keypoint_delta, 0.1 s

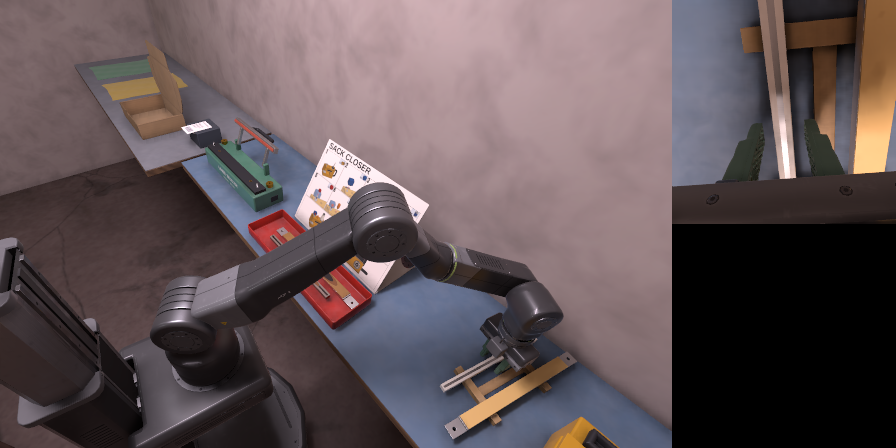R 409 758 357, 0 100 0, 43 0 -90, 36. Base. Camera 787, 3 68 74, 100 -4 0

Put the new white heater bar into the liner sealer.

R500500500516500468485500533
